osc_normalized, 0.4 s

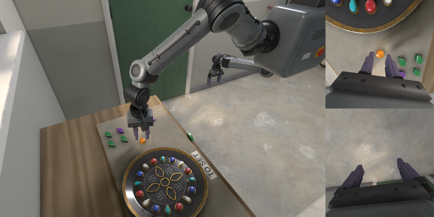R 528 -81 577, 0 0 -100, 0 100 0, 94. L 35 753 832, 0 0 -100, 37 93 0, 34. Base. Camera -474 922 1410, 68 -36 -64, -47 -88 -1

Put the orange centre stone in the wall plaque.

[0.000, 0.000, 0.000, 0.000, 0.000, 0.000, -1.00, 0.006, 0.003, -0.116, 0.000, 0.000, 0.000, 0.29, 0.000, 0.000, 0.000]
